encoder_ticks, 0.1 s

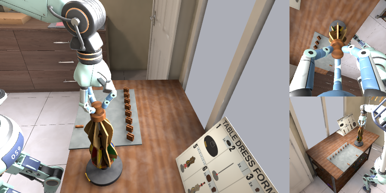R joints 12 8 88 2 75 164, 449 -89 359, 0 0 -100, -100 -7 0, 27, tips 0 -22 146, 18 10 145, -19 11 146. Torso joints 250. Base. Camera 554 -508 717, 8 79 -61, 100 -4 7
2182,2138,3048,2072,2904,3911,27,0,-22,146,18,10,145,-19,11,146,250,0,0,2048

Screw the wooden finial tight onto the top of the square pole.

2183,2138,3045,2073,2907,3934,12,0,-14,143,8,7,142,-9,5,142,250,0,0,2048
